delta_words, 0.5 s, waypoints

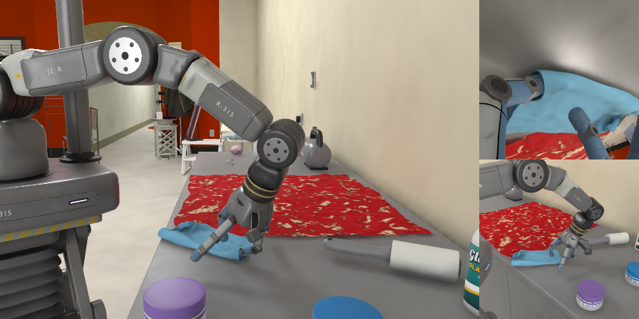R -12 292 671, -34 88 32, -65 -47 60, 29, tips 0 -22 123, 95 0 109, 0 21 123, -93 0 111. Camera 316, 0 19 98, 100 0 0

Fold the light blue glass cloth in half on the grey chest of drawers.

R left 1 up 1 away 19 tipnear 1 ccw 7 tipright 1 open 1t500500500i501500499m500500500r497500497
